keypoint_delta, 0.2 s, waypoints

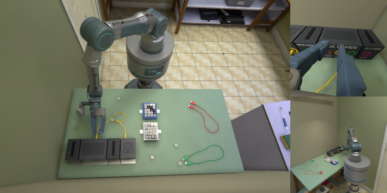R -237 940 197, 3 41 -91, -98 21 6, 26. Base. Camera 1039, 6 90 43, 100 -6 0

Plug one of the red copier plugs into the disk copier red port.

R578429482483568539490576564 B500499500
